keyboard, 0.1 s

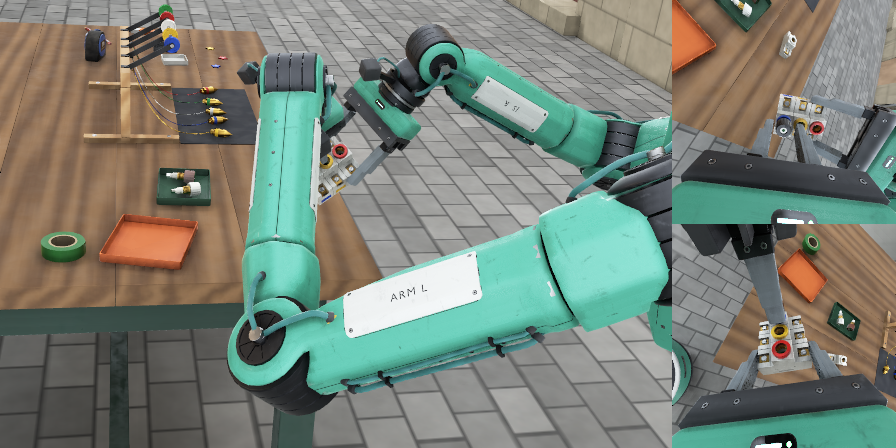R 52 504 1282, -58 82 -1, -63 -44 64, 70. L 6 493 1229, 14 76 64, 75 -50 43, 32. Camera 657, 4 43 90, 100 -9 0

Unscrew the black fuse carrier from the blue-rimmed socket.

R> x12 L> a1 i2 e9 j8
